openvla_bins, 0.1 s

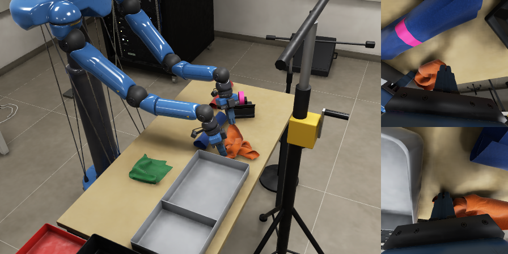R 146 114 1730, 39 76 51, 1 -56 83, 3. L 192 -27 1827, 24 93 28, 89 -33 31, 2. Base. Camera 1165, -6 -80 -60

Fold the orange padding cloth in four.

127 125 125 125 123 126 14 128 127 128 130 133 130 0 128 128 128
